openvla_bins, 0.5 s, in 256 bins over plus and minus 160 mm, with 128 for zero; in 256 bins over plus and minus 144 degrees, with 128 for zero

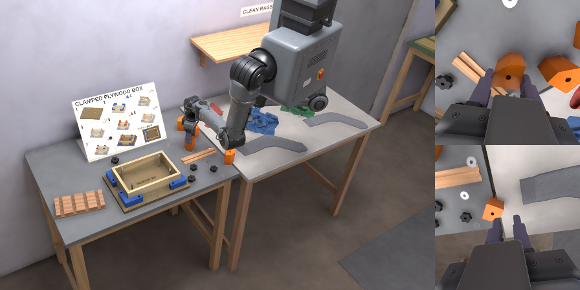R 98 -69 2046, -9 76 64, 82 -32 48, 22. L -137 -37 2126, -9 76 64, 28 -60 75, 50. Base. Camera 1420, 8 -76 -64

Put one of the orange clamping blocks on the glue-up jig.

128 128 128 128 128 128 60 128 115 116 128 128 128 108 128 128 128
